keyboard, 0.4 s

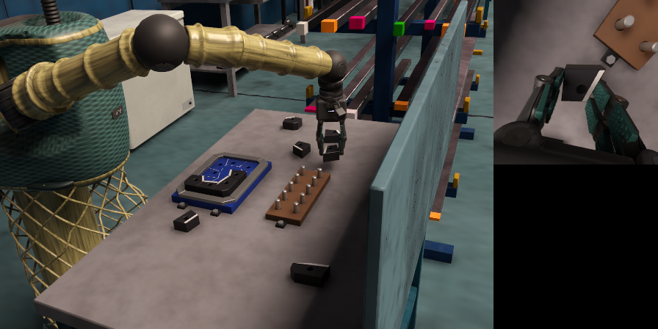R 193 623 1261, 1 100 -1, -99 1 12, 42. Base. Camera 687, -4 47 88, 100 8 0

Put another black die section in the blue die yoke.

> a97 r28 s20 e11 x11
